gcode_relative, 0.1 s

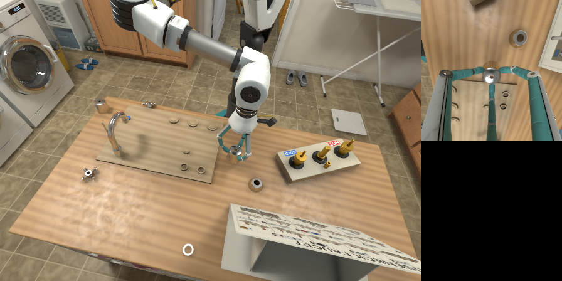R 429 -436 85, 0 0 -100, 34 -94 0, 41, tips 0 -28 199, 23 13 199, -22 13 199. Base. Camera 699 -757 698, -47 36 -81, 56 83 5

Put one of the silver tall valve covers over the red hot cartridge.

G91 G1 X6.9 Y22.3 Z5.7 A0.0 B0.0 C1.3 S25.9
